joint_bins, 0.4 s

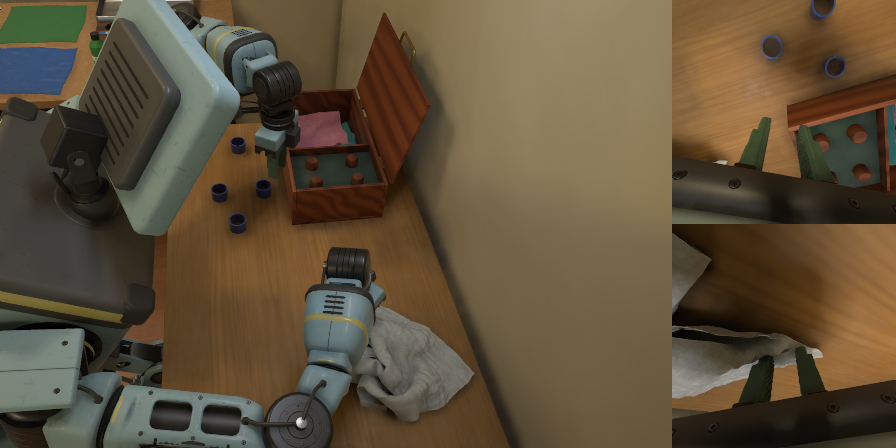R joints 113 18 -85 88 -110 74 -149, 590 -3 16, 26 22 -94, -64 77 0, 25. L joints 152 55 -100 117 111 -95 31, 440 251 190, -1 0 -100, 51 86 0, 30. Torso joints 310. Base. Camera 356 -593 959, 17 65 -74, 98 -18 7

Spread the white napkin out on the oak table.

128 113 127 124 128 128 128 58 128 128 128 128 128 128 128 71 128 128 128 128
